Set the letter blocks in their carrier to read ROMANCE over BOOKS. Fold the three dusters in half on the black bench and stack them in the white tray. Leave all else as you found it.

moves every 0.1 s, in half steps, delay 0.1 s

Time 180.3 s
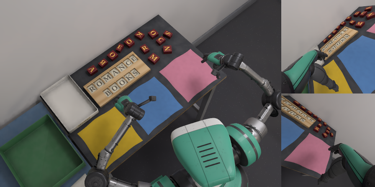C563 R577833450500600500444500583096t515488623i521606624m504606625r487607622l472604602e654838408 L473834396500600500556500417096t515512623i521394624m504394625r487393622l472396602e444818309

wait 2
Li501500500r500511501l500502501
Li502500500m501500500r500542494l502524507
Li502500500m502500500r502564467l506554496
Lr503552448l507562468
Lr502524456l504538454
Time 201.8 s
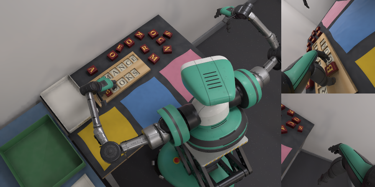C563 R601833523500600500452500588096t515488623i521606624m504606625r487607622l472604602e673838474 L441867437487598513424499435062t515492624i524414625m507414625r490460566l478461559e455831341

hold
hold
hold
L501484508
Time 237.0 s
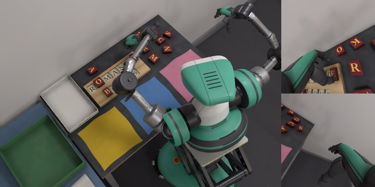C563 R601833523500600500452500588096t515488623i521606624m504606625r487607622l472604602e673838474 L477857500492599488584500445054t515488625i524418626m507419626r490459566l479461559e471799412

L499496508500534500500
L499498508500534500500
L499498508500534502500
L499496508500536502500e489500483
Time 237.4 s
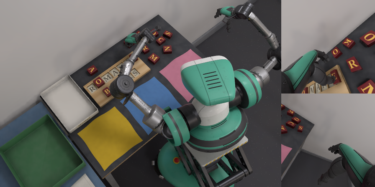C563 R601833523500600500452500588096t515488623i521606624m504606625r487607622l472604602e673839474 L477856502488599489566500425054t515488625i524418626m507419626r490459566l479461559e468800408

L499496508500536500500e489502485
L499496508500534500500
L497498508500534500500
L497498512500534502500
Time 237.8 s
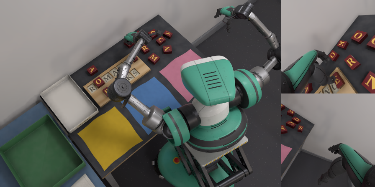C563 R601833523500600500452500588096t515488623i521606624m504606625r487607622l472604602e673839474 L477856504485599492544500410054t515488625i524418626m507419626r490459566l479461559e465801405

L495500512500534502500
L495502512500536500500
L493500515500536500500
L493502515500534502500
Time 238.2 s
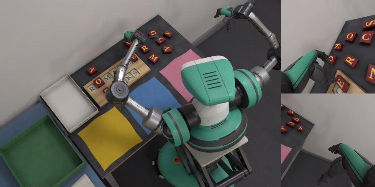C563 R601833523500600500452500588096t515488623i521606624m504606625r487607622l472604602e673839474 L476856507482598496519500402054t515488625i524418626m507419626r490459566l479461559e462805403

L493502515500534502500e494512496
L493502513500534502500
L493500513502534502500
L493502515502536500500
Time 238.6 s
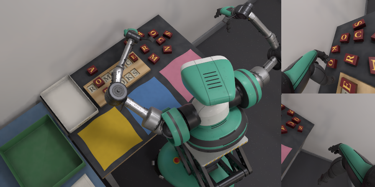C563 R601833523500600500452500588096t515488623i521606624m504606625r487607622l472604602e673838474 L474856510480598501493499400054t515488625i524418626m507419626r490459566l479461559e461808404

L491502517500536500500
L491504519500534502500
L491504519502534502500
L489504517502536502500
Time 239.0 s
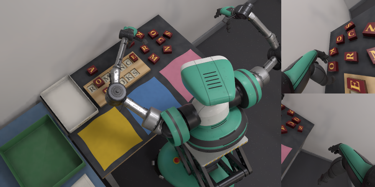C563 R601833523500600500452500588096t515488623i521606624m504606625r487607622l472604602e673838474 L472857514481598506467499406054t515488625i524418626m507419626r490459566l479461559e460813406

L489504517502536502500
L489504519502534500500e512516527
L489506517500534502500
L491510515500530502500
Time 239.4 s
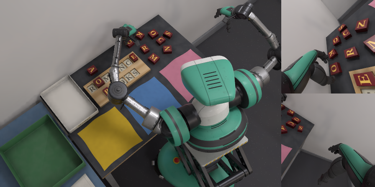C563 R601833523500600500452500588096t515488623i521606624m504606625r487607622l472604602e673839474 L470858518483598512443500418054t515488625i524418626m507419626r490459566l479461559e462818411

L493518513502522500500
L495526508502512500500
L496532504
L498526502
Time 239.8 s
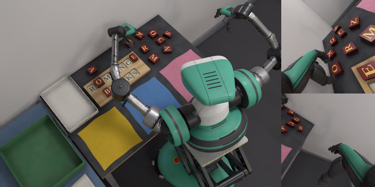C563 R601833523500600500452500588096t515488623i521606624m504606625r487607622l472604602e672839474 L469862521484598515430500428054t515488625i524418626m507419626r490459566l479461559e465822416

L500514502
hold
hold
hold
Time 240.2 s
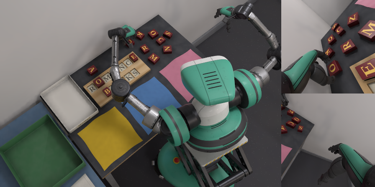C563 R601833523500600500452500588096t515488623i521606624m504606625r487607622l472604602e672839474 L468866522484598516430500428054t515488625i524418626m507419626r490459566l479461559e465824417

L500502500
L500506502498500502500
L502510504
L502510502
L500510500
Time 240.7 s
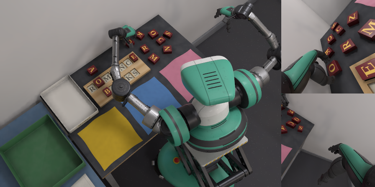C563 R601833523500600500452500588096t515488623i521606624m504606625r487607622l472604602e672839474 L469867522483597515430499428054t515488625i524418626m507419626r490459566l479461559e465825417

L500510500
L500510500
L500510500
L500510500
